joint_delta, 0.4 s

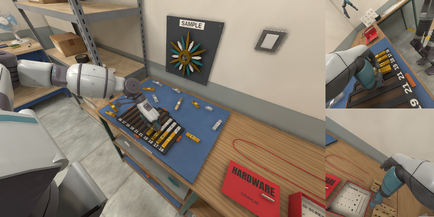R joints 14 90 19 130 -106 72 -138, 557 -414 319, 0 0 -100, 100 0 0, 119, tips 21 -14 152, 30 130 154, 6 130 155. L joints 108 86 -113 116 126 -49 -82, 461 356 52, 1 -13 -99, -5 99 -13, 5, tips 24 -40 133, 27 -74 136, 9 -55 79. Torso joints 498. Base. Head 39 44. Camera 168 51 619, 56 45 -70, 63 -78 0

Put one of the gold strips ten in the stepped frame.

R501500501500501501499500 L555471439473525464520495t501494498i501505498m500500500 B500500500
